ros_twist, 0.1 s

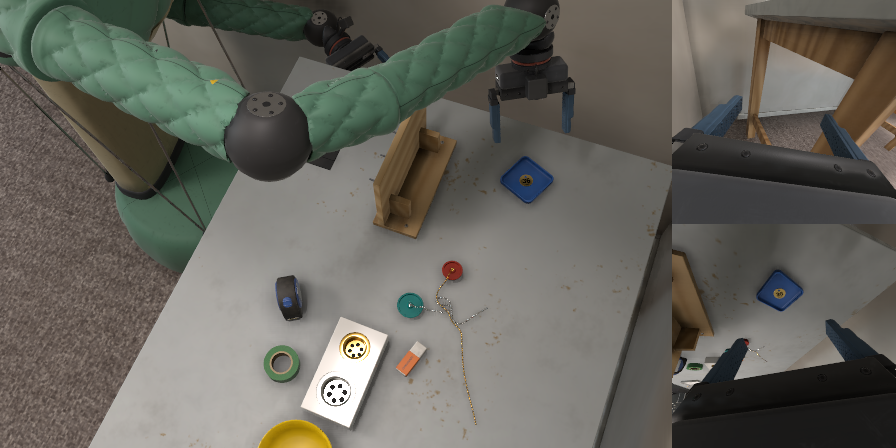R 918 -77 932, 22 -47 -85, 91 42 0, 110. L 545 132 643, 83 -55 -7, -55 -83 3, 110. Camera 943 -805 2075, -23 36 -90, 94 33 -11

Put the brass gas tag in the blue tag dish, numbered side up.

finished: true
